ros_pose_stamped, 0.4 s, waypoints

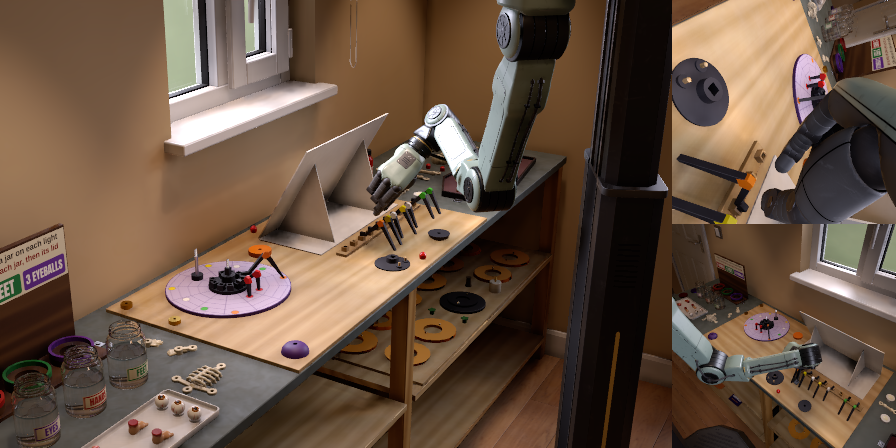R 376 -402 119, 46 -21 -86, 43 90 1, 9, tips 19 37 148, 21 76 150, 8 52 89, -13 48 80. Base. Camera 281 1857 979, 9 -92 -37, -100 -10 1
pose: {position: {x: 0.3759, y: -0.4019, z: 0.1186}, orientation: {x: 0.212, y: 0.942, z: -0.053, w: 0.255}}
gripper: {position: 0.0086}
thumb: {thumb_x: 0.0195, thumb_y: 0.0365, thumb_z: 0.1484}
index: {index_x: 0.0207, index_y: 0.0760, index_z: 0.1502}
middle: {middle_x: 0.0083, middle_y: 0.0525, middle_z: 0.0892}
ring: {ring_x: -0.0132, ring_y: 0.0482, ring_z: 0.0796}
base: {forward: 0.0000, left: 0.0000, turn_left: 0.000}

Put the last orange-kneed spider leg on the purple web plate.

pose: {position: {x: 0.3763, y: -0.4021, z: 0.0875}, orientation: {x: 0.212, y: 0.943, z: -0.055, w: 0.249}}
gripper: {position: 0.0082}
thumb: {thumb_x: 0.0193, thumb_y: 0.0366, thumb_z: 0.1484}
index: {index_x: 0.0208, index_y: 0.0767, index_z: 0.1495}
middle: {middle_x: 0.0079, middle_y: 0.0522, middle_z: 0.0889}
ring: {ring_x: -0.0132, ring_y: 0.0482, ring_z: 0.0797}
